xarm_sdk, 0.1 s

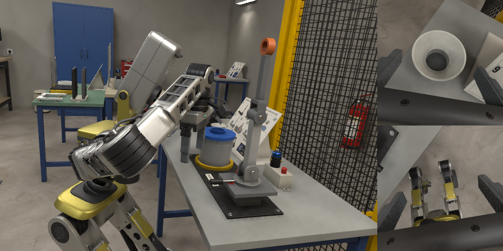R 320 -119 258, 0 0 -100, 0 -100 0, 110. L 113 881 98, 44 60 -67, 81 -59 0, 110. Base. Camera 552 -816 538, -33 91 -27, 93 36 8
right.set_servo_cartesian([319.7, -118.9, 257.7, -179.9, 0.0, 0.0])
right.set_gripper_position(850)
left.set_servo_cartesian([113.5, 881.2, 98.3, -180.0, -47.7, 53.6])
left.set_gripper_position(849)
base.move(0.0, 0.0, 0.0)

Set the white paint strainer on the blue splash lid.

right.set_servo_cartesian([319.8, -118.8, 257.6, -179.9, 0.0, 0.0])
left.set_servo_cartesian([120.4, 890.5, 87.6, -180.1, -48.0, 54.0])
left.set_gripper_position(850)
base.move(-0.2, 0.0, 0.0)
